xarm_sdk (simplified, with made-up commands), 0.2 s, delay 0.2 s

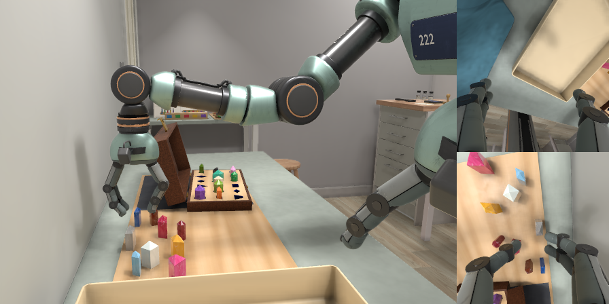R 624 -200 91, 1 0 -100, 99 -12 1, 37, tips 0 -28 146, 12 27 147, -12 26 147. L 364 282 189, 0 -26 -97, 50 -84 22, 126, tips 0 75 145, 12 -74 147, -12 -74 147. Base. Camera 566 505 348, -17 -96 -21, -99 17 0
right.set_servo_cartesian([624.0, -200.4, 91.0, 179.6, -0.1, 83.1])
right.set_gripper_position(251)
right.move_thumb(0.0, -27.7, 145.6)
right.move_index(11.5, 27.0, 146.9)
right.move_middle(-11.5, 26.4, 146.5)
left.set_servo_cartesian([363.9, 282.3, 188.6, 166.9, 7.6, 29.1])
left.set_gripper_position(850)
left.move_thumb(0.0, 75.1, 145.4)
left.move_index(11.5, -74.1, 146.5)
left.move_middle(-11.5, -74.1, 146.5)
base.move(0.0, 0.0, 0.0)

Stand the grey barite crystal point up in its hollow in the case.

right.set_servo_cartesian([639.7, -189.5, 76.6, 180.0, -0.2, 84.0])
right.set_gripper_position(253)
right.move_thumb(0.0, -27.3, 145.2)
right.move_index(11.5, 27.4, 146.9)
right.move_middle(-11.5, 25.9, 146.2)
left.set_servo_cartesian([363.7, 282.1, 188.8, 167.0, 7.5, 29.1])
base.move(0.0, -0.1, 0.0)
